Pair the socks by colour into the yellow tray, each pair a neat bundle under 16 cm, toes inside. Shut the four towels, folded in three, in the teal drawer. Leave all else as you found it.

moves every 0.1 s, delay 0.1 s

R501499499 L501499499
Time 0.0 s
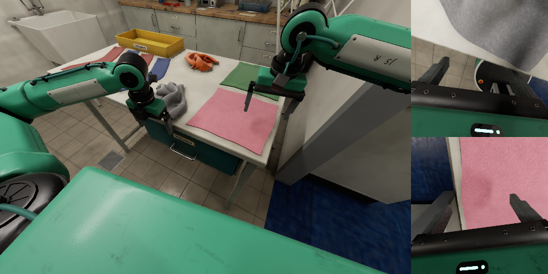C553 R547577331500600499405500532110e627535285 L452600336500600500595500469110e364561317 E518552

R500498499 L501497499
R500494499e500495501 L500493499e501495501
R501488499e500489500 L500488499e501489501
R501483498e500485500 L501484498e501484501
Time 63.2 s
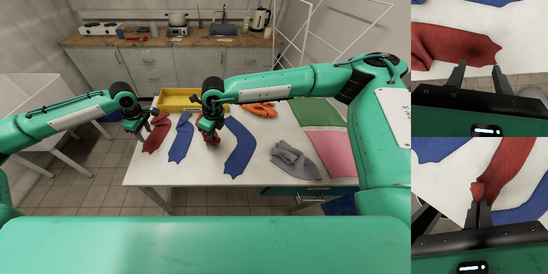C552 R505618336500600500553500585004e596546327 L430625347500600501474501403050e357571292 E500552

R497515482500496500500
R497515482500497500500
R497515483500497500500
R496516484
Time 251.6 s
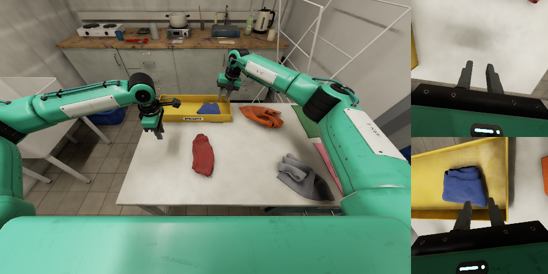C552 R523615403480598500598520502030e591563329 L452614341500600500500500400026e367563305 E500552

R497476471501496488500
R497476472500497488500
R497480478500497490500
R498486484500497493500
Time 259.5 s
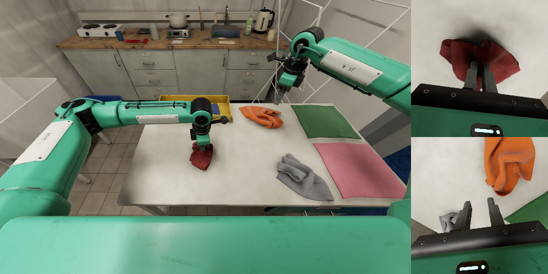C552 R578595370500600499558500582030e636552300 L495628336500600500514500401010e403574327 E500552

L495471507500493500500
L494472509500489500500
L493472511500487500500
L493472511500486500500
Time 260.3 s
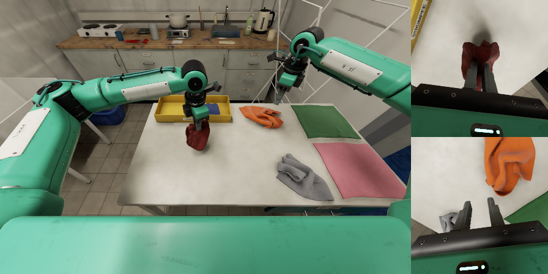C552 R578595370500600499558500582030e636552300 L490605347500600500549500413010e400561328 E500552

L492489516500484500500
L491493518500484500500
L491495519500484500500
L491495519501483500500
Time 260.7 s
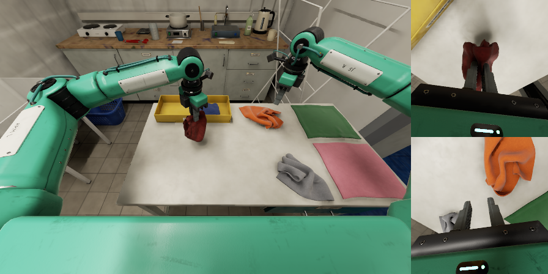C552 R578595370500600499558500582030e636552300 L486601355500600499569500428010e400560327 E500552

L492495518501483500500
L492495518500483500500
L492495519500484500500
L491495519501484500500
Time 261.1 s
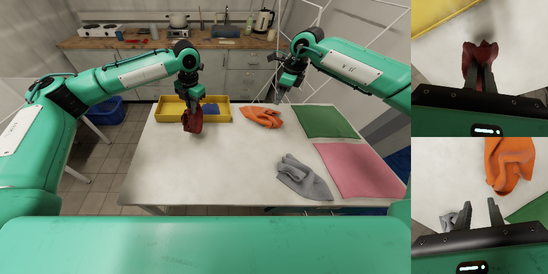C552 R578595370500600499558500582030e636552300 L483600364500600500585500447010e400559327 E500552

L491495518501483500500e502495501
L491495518500483500500e502494501
L492495519500483500500
L492496518500484500500
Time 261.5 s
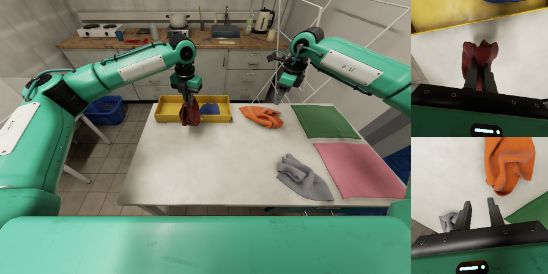C552 R578595370500600499558500582030e637552300 L480598373500600500596500471010e400557328 E500552

L493496514501487500500
L495497509501491500500
L497497504
hold
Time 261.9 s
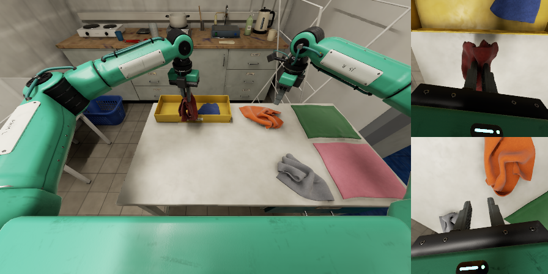C552 R578595370500600499558500582030e637552299 L477597377500600500599500485010e401556328 E500552

L500499499500499500500
hold
hold
hold
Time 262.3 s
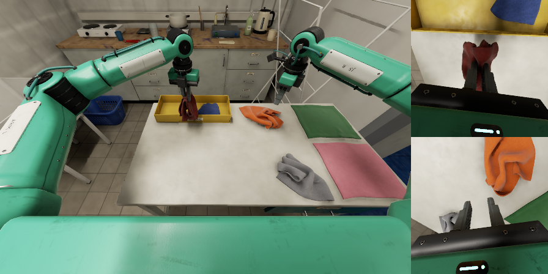C552 R578595370500600499558500582030e636552299 L478597378500600500599500486010e401556328 E500552

hold
hold
hold
hold
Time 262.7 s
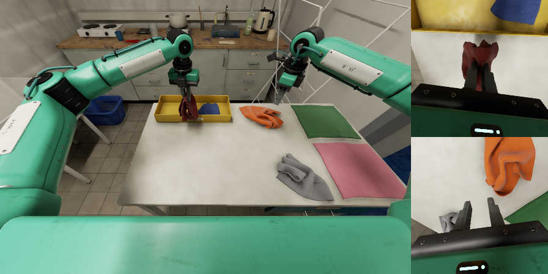C552 R578595370500600499558500582030e636552299 L478597377500600500599500485010e401556328 E500552

hold
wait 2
L498499506500499499500
L497499515500497499500
L496498524500496500500
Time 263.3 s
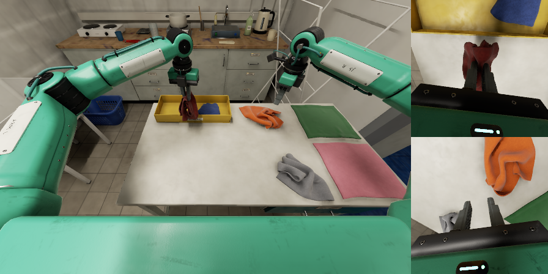C552 R578595370500600499558500582030e637552300 L477597381500600500599500487010e402556328 E500552

L495498530501495500500
R500499499 L495498532501495500500
L495498532501495500500
L495499532501495500500
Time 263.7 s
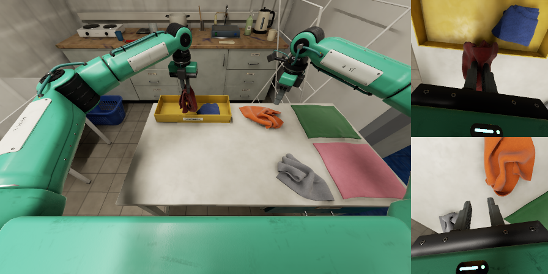C552 R578595370500600499558500582030e637552299 L475596395500600500600500494010e410555331 E500552

L495501530501495499500e523494506
L496506524501496498500e517499503
L497512517501498496500
L497518512500499494500
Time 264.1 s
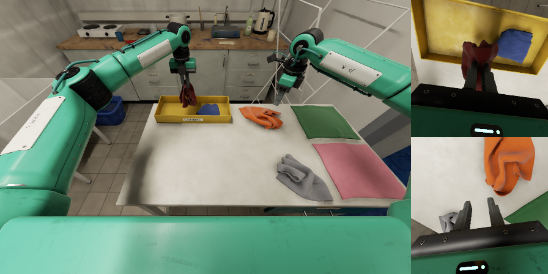C552 R578596370500600499558500582030e636552299 L474600407503600500600497499010e417556332 E500552

L497518510500499494500
L497518506501500494500
L498518501501500495500
L497517499500499495500
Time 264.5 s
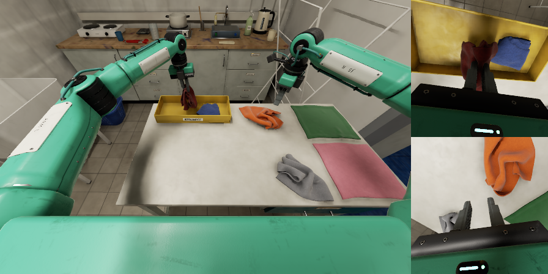C552 R578595370500600499558500582030e637552299 L473609410512599500599488499010e416562332 E500552

L497517499500500494500
L494515499500500494500
L491513499500500495500
L489510499500500495500
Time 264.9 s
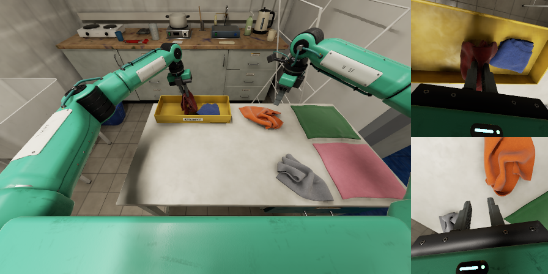C552 R578595370500600499558500582030e637552299 L471616410519598500598481499010e412568330 E500552

L487509499500500494500
L487509499500499494500
L487510498500499495500
L487509499500500496500e492504497
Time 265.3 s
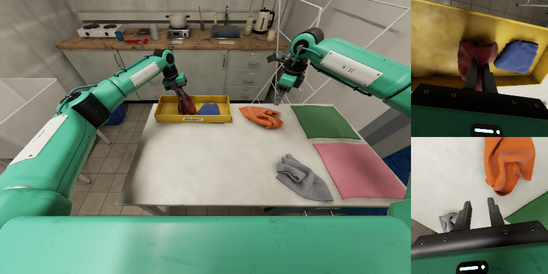C552 R578595370500600499558500582030e637552299 L465621410527596500596473500010e406572328 E500552

L487509499500500497500e494504498
L487509499500500498500
L487510498
L486510499500500499500
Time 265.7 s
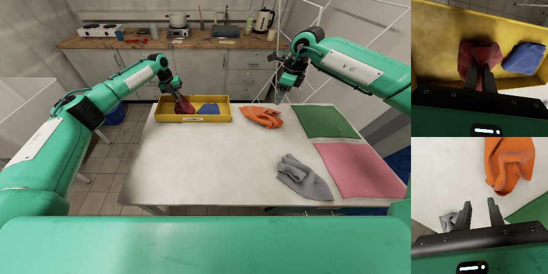C552 R578595370500600499558500582030e637552299 L460625410530595500595470499010e402574327 E500552

L487510499
L487510499
L487510499500500499500
L486510499
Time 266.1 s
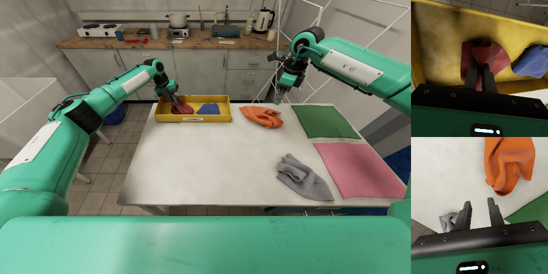C552 R578595370500600499558500582030e637552299 L454630410531595499595469499010e400576325 E500552

L486510499
L486510499
L487510499
L490508498
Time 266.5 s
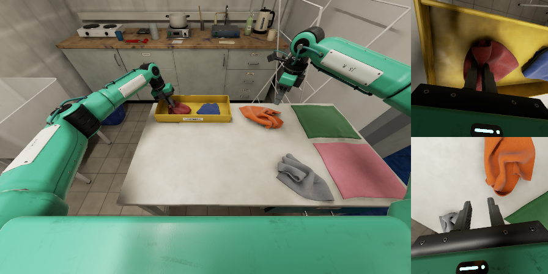C552 R578595370500600499558500582030e637552299 L448635410531595499595469499010e398579324 E500552

L493505498
L495502499
hold
hold
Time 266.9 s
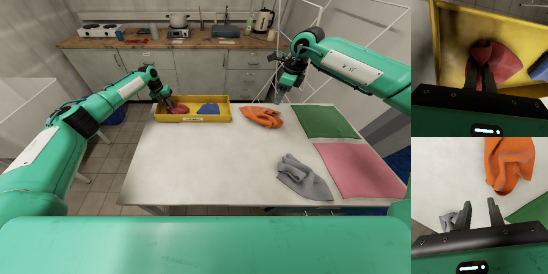C552 R578595370500600499558500582030e637552299 L446636410531595499595469499010e397579323 E500552

hold
L500499499500500500518
hold
L499499499
hold
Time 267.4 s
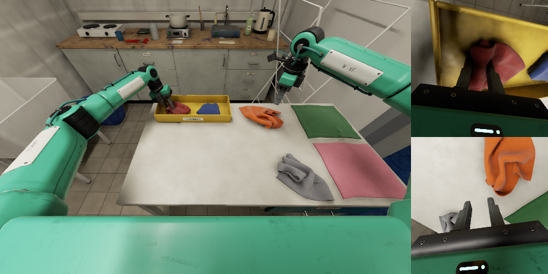C552 R578595370500600499558500582030e637552299 L446636410531595499595469499028e397579323 E500552

hold
L499498498
L498495498
L496492499
L494489499
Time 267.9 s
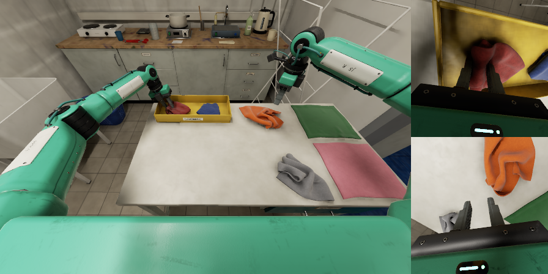C552 R578595370500600499558500582030e637552299 L445635410531595499595469499028e396579323 E500552

L494487499
L495483499501500502500
L494479498501500505500e500484504
L494476498500499506500
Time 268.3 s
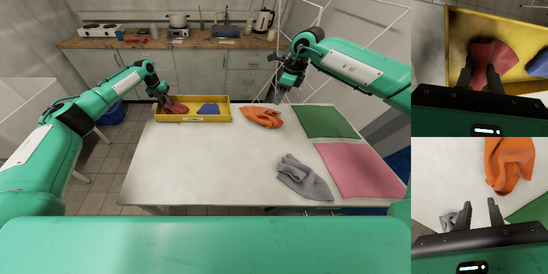C552 R578595370500600499558500582030e637552299 L443628410528596500596472499028e394574323 E500552

L495474498500499506500
L502476498500500506500
L513479496500500506500
L524481495500500506500
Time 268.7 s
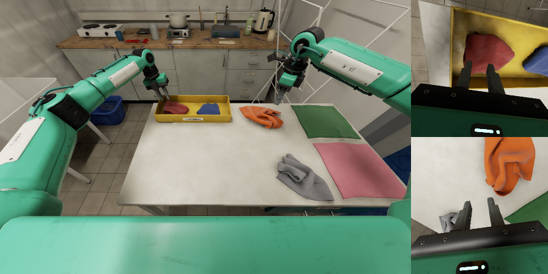C552 R578595370500600499558500582030e637552299 L444617410519598500598481500028e396568325 E500552

L529482494500500505500
L531483494500500505500
L531484494500500505500
L531483494500500505500e525488509
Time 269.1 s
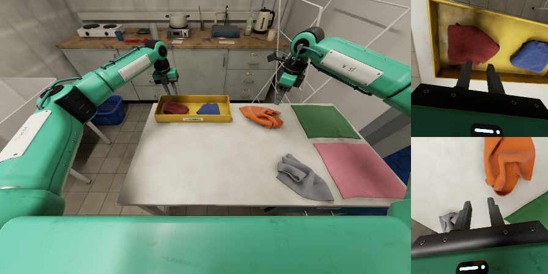C552 R578595370500600499558500582030e637552299 L458610408511599500599489500028e403564328 E500552

L530484494500500505500e526486509
L530483494500500505500
L530483494500500505500
L527485494500500504500
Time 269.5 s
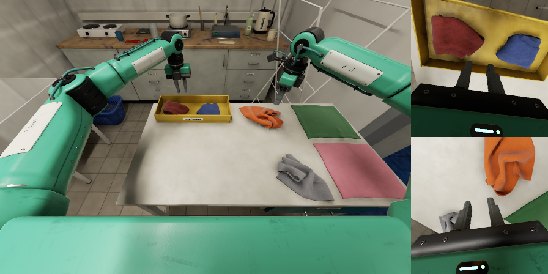C552 R578595370500600499558500582030e637552299 L472603406503600500600497500028e414558332 E500552

L521489495500500503500
L511492497
L503496498500500501500
hold
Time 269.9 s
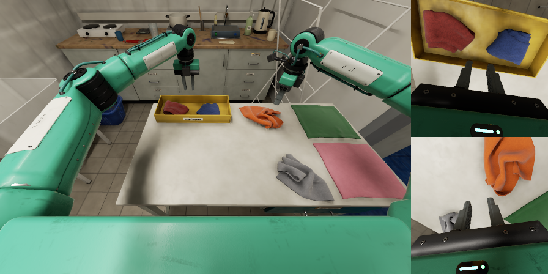C552 R578595370500600499558500582030e636552299 L478600405500600500600500500028e420556333 E500552

hold
hold
L495499494500504499516
L489499488500508499500
L482499482500511500500
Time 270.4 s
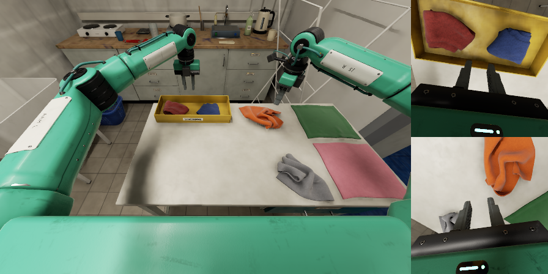C552 R578595370500600499558501582030e636552299 L476600403500600500600500496044e416556332 E500552

L478499478500514500500
L477499476500515500500e468501491
L478499476500516500500
L478499476500516500500
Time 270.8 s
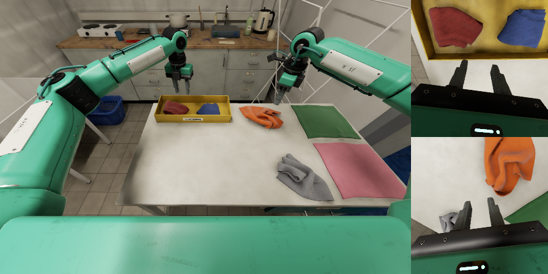C552 R578595370500600499558500582030e637552299 L468600394500600501597500475044e401557328 E500552

L477499476499515500500
L477499476499515500500
L477499476500516500500
L478500476500516500500
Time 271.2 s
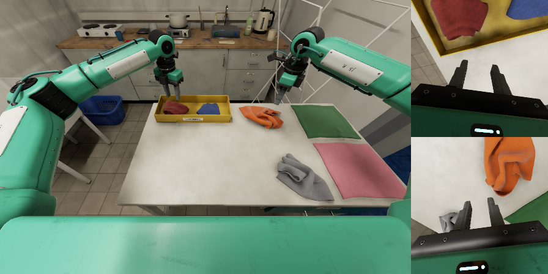C552 R578595370500600499558500582030e637552299 L458600384500600501588500452044e388558322 E500552

L478500476499515500500
L478499476499515500500
L478499477500515500500e476500483
L477499477500515500500e475498481
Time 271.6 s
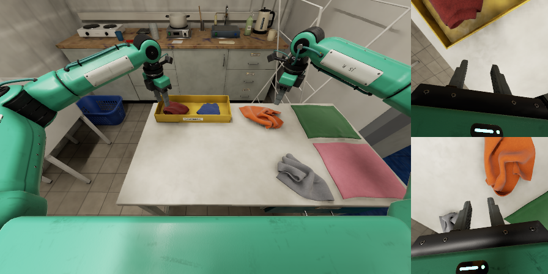C552 R578595370500600499558501582030e637552299 L448600373500600501574500432044e376559314 E500552

L477499476500516500500
L478499476500516500500
L478500476499515500500
L478500476499515500500
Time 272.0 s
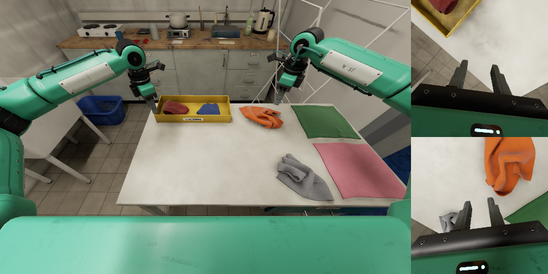C552 R578595370500600499558500582030e637552300 L439600363500600501555501417044e366559305 E500552

L478499476500516500500
L478499476500515500500
L479499476500515500500
L479499477500515500500
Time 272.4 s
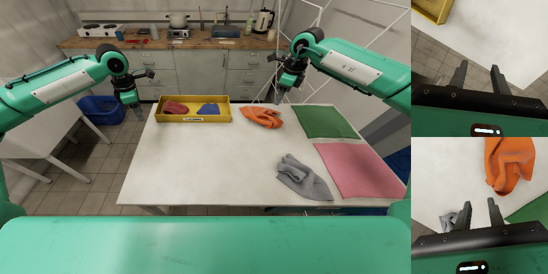C552 R578595371500600499558500582030e637552300 L429600353500600501534501406044e356560294 E500552

L478499477499515500500
L478500477499516500500
L479500477500515500500
L483499481500512500500
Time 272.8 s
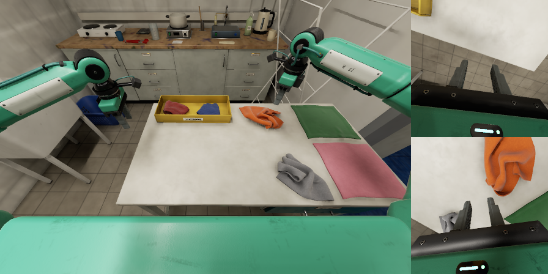C552 R578595371500600499558500582030e637552300 L419600343501600500510500400044e349560282 E500552

L488499486500508500500
L494499493500504500500
hold
L501499499
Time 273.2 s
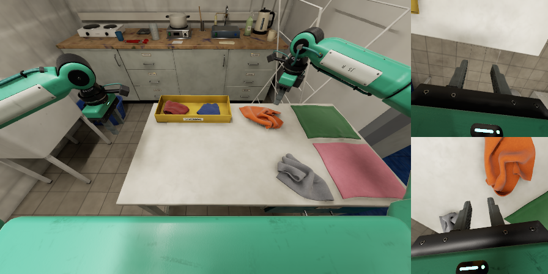C552 R578595371500600499558500582030e637552300 L415600338501600500499500400044e346560278 E500552

hold
hold
hold
hold
hold
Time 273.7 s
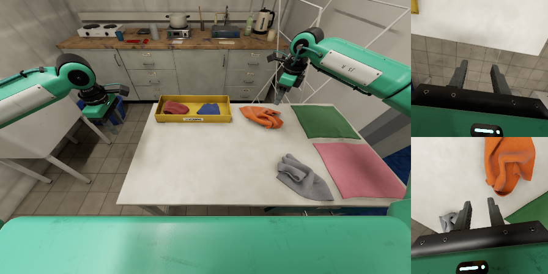C552 R578595371500600499558500582030e637552300 L415600338501600500500500400044e346560278 E500552

hold
L501499499 B500498500
B500492500
B499484500
B498476500
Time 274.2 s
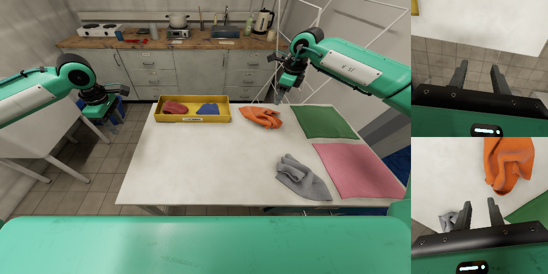C552 R578595371501600499558500582030e638552300 L416600338501600500500500400044e348560278 E500552

B497468500
B497460500
B497454499
B496448499
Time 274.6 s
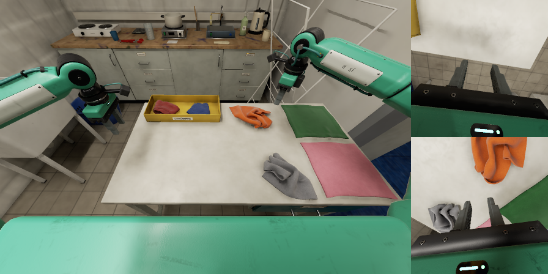C552 R578595371500600499558500582030e637552300 L416600338501600500499500400044e347560278 E500552

B496443500
B496439500
B495435499
B495433499
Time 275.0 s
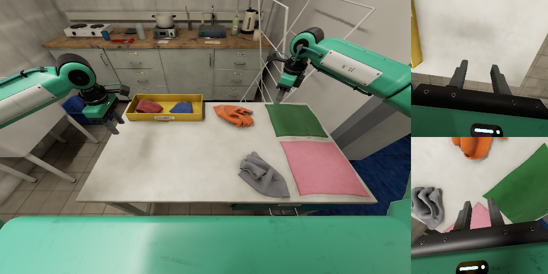C552 R578595371500600499558500582030e637552300 L415600338501600500500500400044e347560278 E500552

B495432500
B495432500
B495432499
B495434499
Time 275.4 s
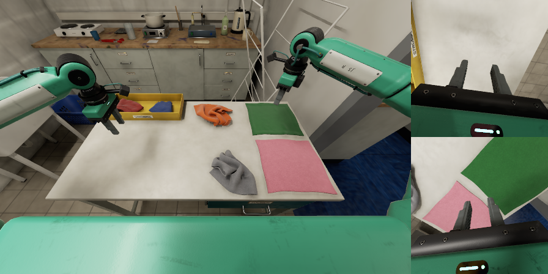C552 R578595371500600499558500582030e637552300 L415600338501600500500500400044e346560278 E500552

B495438500
B495442500
B496446499
B497452500
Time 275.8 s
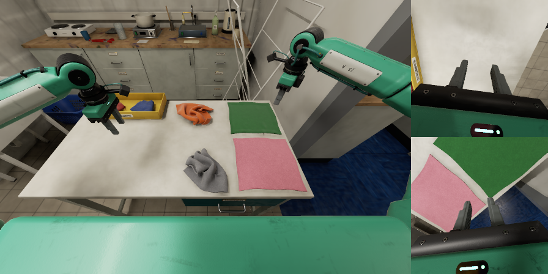C552 R578595371500600499558500582030e636552300 L415600338500600500500500400044e346560278 E500552

B497459500
B497466500
B498474499
B499482500
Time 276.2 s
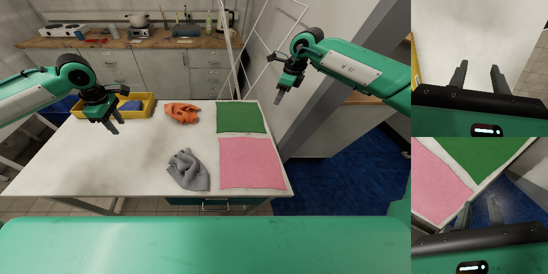C552 R578595371500600499558501582030e636552300 L415600338500600500500500400044e346560278 E500552

B499490500
hold
hold
hold
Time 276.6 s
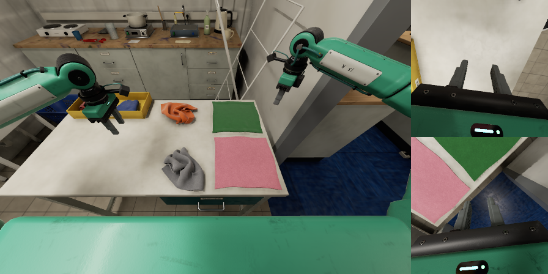C552 R578595371500600499558500582030e637552300 L415600338501600500500500400044e346560278 E500552

hold
hold
R500502493500498500514 L511501497
R498504487500496500500 L521503494
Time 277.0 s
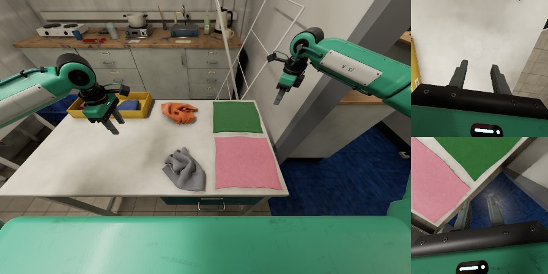C552 R578595370500600499557500582030e637552299 L417601338501600500500500400044e347560279 E500552

R498507480500494500500 L532505492
R497509475500493500500 L541507491
R497510473500492500500 L545508490500501500500
R497510473500492500500 L545507489
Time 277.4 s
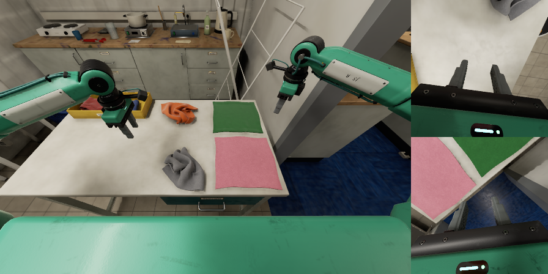C552 R576599360501600500548500588044e641554294 L434604335501600500499500400044e354562290 E500552

R496511473500492501500 L545507489e526503534
R496510473500492501500 L545508489
R496510473500492500500 L544508490500500500500
R496510473500492500500 L544508490500501500500
